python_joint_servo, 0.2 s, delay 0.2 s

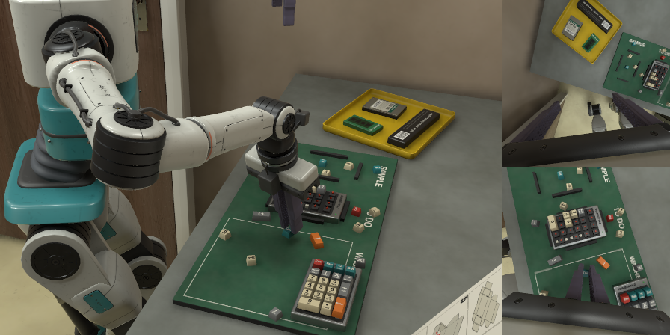R joints 98 77 -112 122 -98 62 5, 410 -304 850, 20 17 -97, 64 -77 0, 14. L joints 115 35 -92 86 -70 104 -127, 480 180 1100, 0 0 -100, 0 -100 0, 128. Torso joints 342. Base. Camera 182 -1251 1580, 13 84 -53, 99 -15 1
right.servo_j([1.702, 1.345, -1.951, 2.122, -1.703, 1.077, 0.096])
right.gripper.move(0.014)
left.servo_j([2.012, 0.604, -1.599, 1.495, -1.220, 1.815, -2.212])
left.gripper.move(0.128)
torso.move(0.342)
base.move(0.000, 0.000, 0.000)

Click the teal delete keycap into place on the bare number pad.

right.servo_j([1.755, 1.161, -1.926, 2.097, -1.789, 1.188, 0.800])
right.gripper.move(0.008)
